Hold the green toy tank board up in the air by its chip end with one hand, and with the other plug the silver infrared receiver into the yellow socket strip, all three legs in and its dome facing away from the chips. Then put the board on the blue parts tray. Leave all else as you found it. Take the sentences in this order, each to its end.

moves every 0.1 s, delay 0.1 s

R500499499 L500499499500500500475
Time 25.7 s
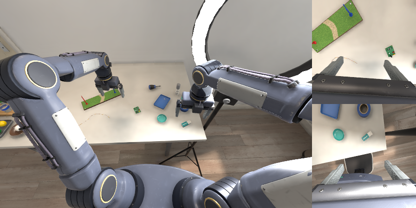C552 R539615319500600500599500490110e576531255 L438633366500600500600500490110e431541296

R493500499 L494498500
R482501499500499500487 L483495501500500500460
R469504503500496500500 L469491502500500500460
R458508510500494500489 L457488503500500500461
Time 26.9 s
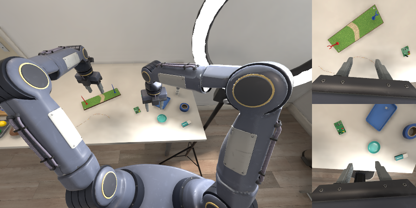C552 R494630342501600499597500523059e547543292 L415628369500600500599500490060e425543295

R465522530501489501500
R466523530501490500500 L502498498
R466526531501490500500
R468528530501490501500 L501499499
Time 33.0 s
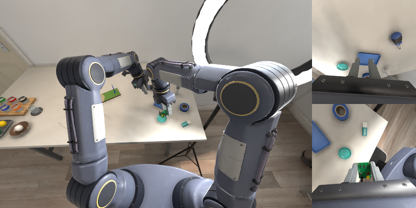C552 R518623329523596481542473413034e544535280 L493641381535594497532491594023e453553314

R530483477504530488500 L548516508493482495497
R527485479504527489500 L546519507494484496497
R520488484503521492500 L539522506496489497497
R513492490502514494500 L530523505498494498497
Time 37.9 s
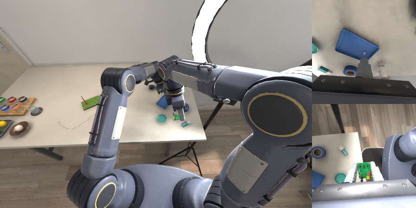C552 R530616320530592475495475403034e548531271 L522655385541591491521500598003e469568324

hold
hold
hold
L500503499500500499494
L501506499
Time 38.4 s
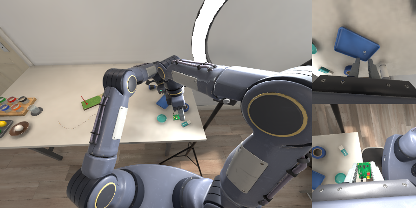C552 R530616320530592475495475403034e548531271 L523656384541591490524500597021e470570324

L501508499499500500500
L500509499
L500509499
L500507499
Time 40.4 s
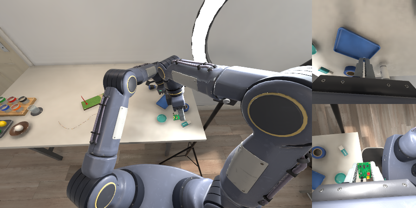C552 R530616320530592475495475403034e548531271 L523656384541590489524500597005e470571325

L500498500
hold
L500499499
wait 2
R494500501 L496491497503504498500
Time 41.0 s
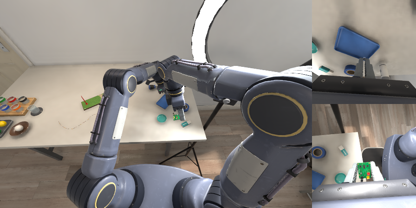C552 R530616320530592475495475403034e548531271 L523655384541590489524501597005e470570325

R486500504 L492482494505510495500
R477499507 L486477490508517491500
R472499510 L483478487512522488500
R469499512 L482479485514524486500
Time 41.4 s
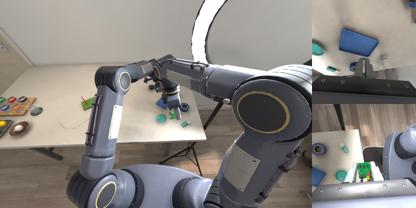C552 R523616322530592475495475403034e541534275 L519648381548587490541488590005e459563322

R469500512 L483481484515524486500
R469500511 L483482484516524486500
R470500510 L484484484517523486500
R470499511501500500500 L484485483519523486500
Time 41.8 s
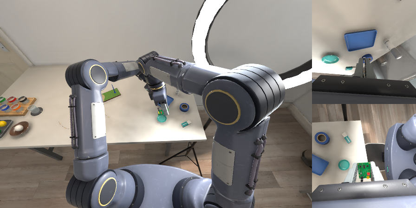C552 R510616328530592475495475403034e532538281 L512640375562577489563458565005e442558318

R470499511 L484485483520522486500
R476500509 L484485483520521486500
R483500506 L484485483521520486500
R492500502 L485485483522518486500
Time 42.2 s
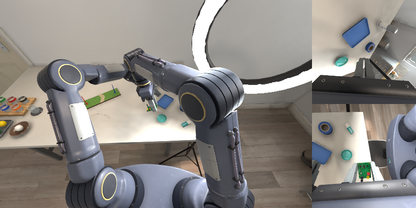C552 R499616332530592475495476403034e525543284 L506635369573567489567432531005e430557314

L484486482523518486500
L485486483523517486500
L485487483524516486500
R501499499 L485486481525515486500
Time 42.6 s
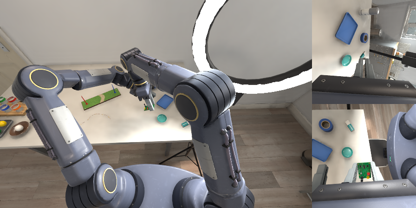C552 R497616333530592476495476403034e524544285 L498629362583554489553416489005e416558308

L485486481526514487500
L485486481527512486500
L486487481526511486500
L485487480527510486500
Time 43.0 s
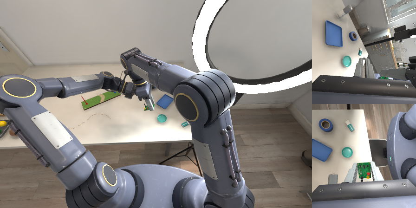C552 R497616333530592476495476403034e524544285 L491622353592538490526422443005e401562299

L485487479528510487500
L486486478528508487500
L488486477527507487500e475515479
L489486475526505487500e476515477
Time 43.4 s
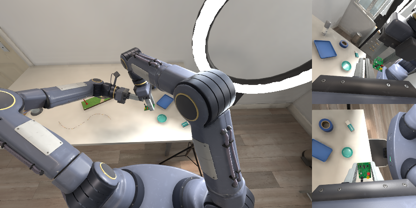C552 R497616333530592476495476403034e524544285 L485617346597524491506445416005e393565292

L493488474523504489500
L503491476515502493500
L512496481506501497500
L513499488
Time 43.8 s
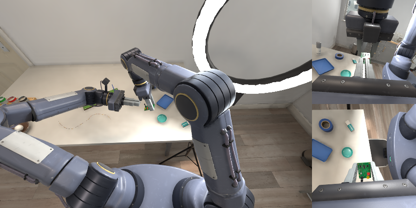C552 R497616333530592476495476403034e524544286 L482613336599512491494475403005e386569283

L510500495
L506500498
hold
hold
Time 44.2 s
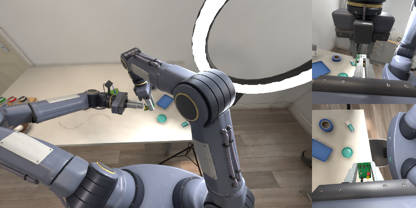C552 R497616333530592476495476403034e524544286 L486613333599511491494476403005e385570283

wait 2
R502499499
L502499499
R502499499
hold
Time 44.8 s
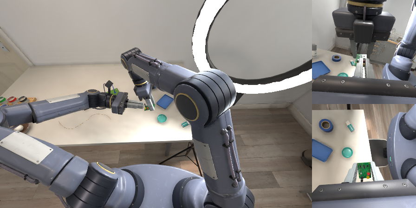C552 R497616333530592476495476403034e524544286 L486613333599511491494476403005e386570283

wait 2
L501501498
L501503498
L501503498
L502503498
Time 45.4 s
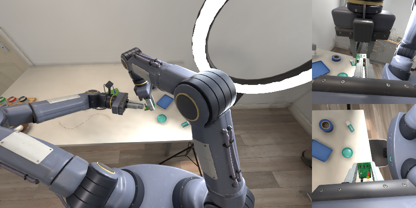C552 R497616333530592476495476403034e524544286 L486613332599511491494476403005e385570283

hold
hold
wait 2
L501500498
L501501498
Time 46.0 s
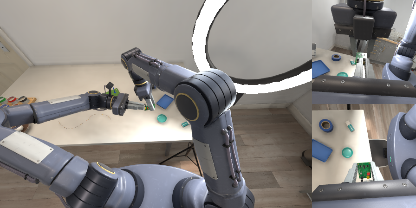C552 R497616333530592476495476403034e524544286 L487614332599511491494476403005e385571284

L501501498
L501502498
L502502498
L502502498
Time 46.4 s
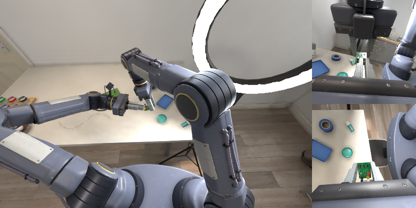C552 R497616333530592475495476403034e524544286 L487615332599511491494476403005e385571284

L502502498
R500498499500501501500 L502503498
L502503498
hold
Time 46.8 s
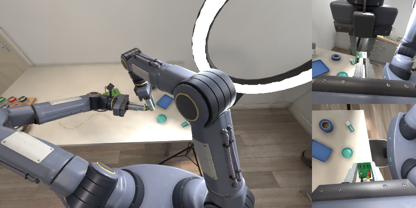C552 R497616333530592475494476403034e524544286 L487616332599511491494476403005e385572284

hold
hold
L501499498
hold
L501499499
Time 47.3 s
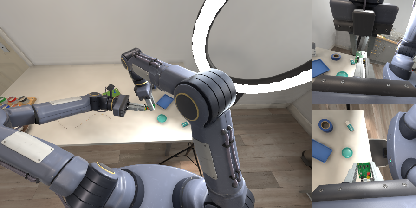C552 R497616333530592475494476403034e524544286 L487616332599511491494476403005e385572284

L501499499
R501499499
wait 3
L501500498500500501510
L501500498500500500504
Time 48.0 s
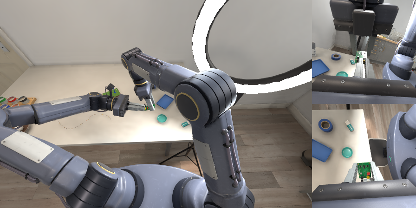C552 R497616333529592475494476403034e524544286 L487616332599511491494476403005e385572284

L501500498500500500500
L499499500
L498499500
L495499500
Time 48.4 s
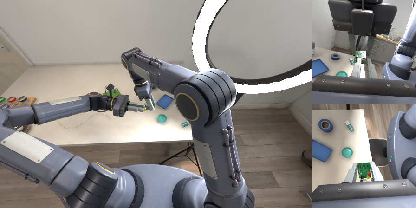C552 R497616333529592475494476403034e524544286 L487616332599511491494476403008e385572284

L493499500500500500508
R497500496501500500500 L488498501
R493501495502502500500 L482497501500500500537
R494508502505508501500 L474496501
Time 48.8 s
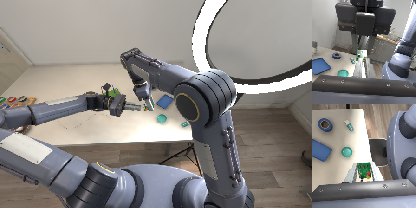C552 R495616332529593476493477403034e524544285 L481615332599511491494476403008e384571281

R498517512509515503500 L470495501
R506522523512519504500 L476496502
R514524530512520505500 L486497501
R518524533511519505500 L494498500
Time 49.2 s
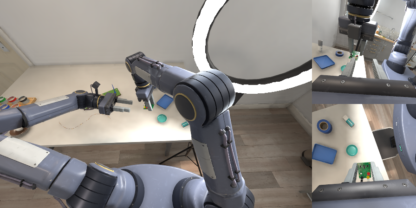C552 R497625342519597484468491406034e525545287 L470614333599511491494476403045e383569276

R520523533509518505500 L499499499
R521523533509517505500
R521524532508516505500
R521523532507515505500
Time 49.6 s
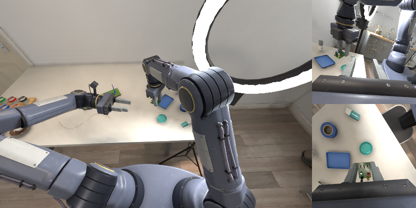C552 R505635355510599492447499415034e527547291 L470614333599511491494476403045e383569276

R521523532506514505500
R522525531506513505500
R520525529505511505500
R519526527503508503500
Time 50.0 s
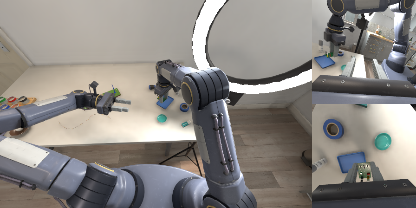C552 R514646369502600499431501428034e531552299 L470614333599511491494476403045e383569276

R517526523502505502500
R512521515502503501500
R506514507
R502507502
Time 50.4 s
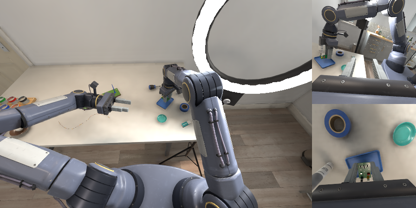C552 R520656377499600501426501433034e533561308 L470614333599511491494476403045e383569276

hold
hold
hold
R501502498
R501505497500499501500
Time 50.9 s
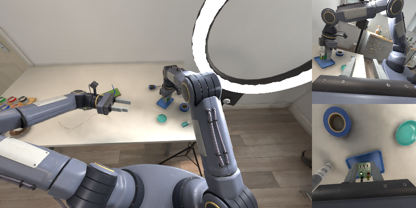C552 R520657378500600502426501433034e533562309 L470614333599511491494476403045e383569276

R501508497
R500508499
R500508499
R501508499
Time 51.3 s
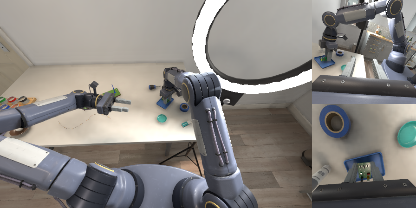C552 R520661377499600502426500432034e533563309 L470614333599511491494476403045e383569276

R501506499
R501503499500500500510
R501500499500500500508
hold
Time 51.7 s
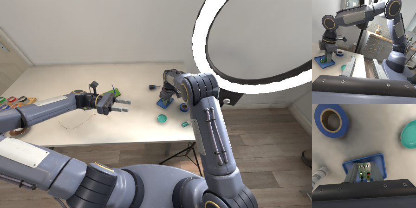C552 R520663377499600502426500432034e533564310 L470614333599511491494476403045e383569276

hold
hold
hold
hold
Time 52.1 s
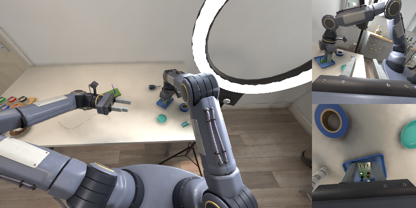C552 R520663377499600502426500432042e533564310 L470614333599511491494476403045e383569276

hold
R500494499e504499500
R500487499
R501478499
R499472499500500500518
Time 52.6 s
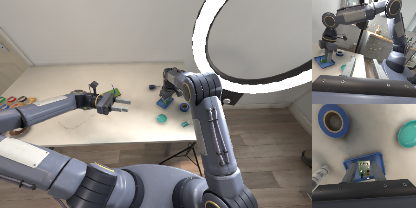C552 R520658377499600502426500432042e534561309 L470614333599511491494476403045e383569276

R492469497
R484467496500500500538
R475469494
R468473493
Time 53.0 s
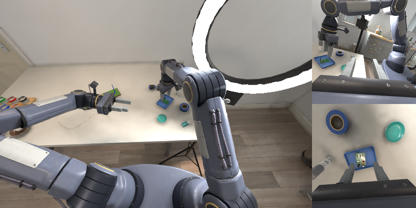C552 R515646376499600502426500432057e533558305 L470614333599511491494476403045e383569276

R470480493
R475486494
R487493496
R496498498
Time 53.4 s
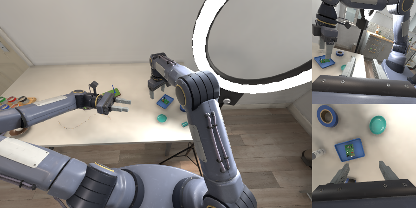C552 R502638374499600502426500432080e528556302 L470614333599511491494476403045e383569276

hold
hold
hold
hold
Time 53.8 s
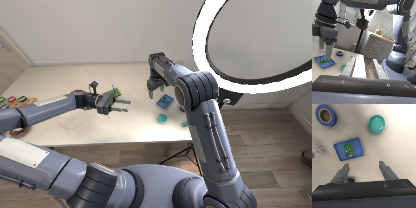C552 R502638374499600501426500432080e527557302 L470614333599511491494476403045e383569276

hold
hold
hold
hold
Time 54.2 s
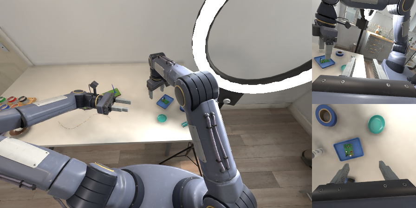C552 R502638374499600501426500432080e527557302 L470614333599511491494476403045e383569276

done
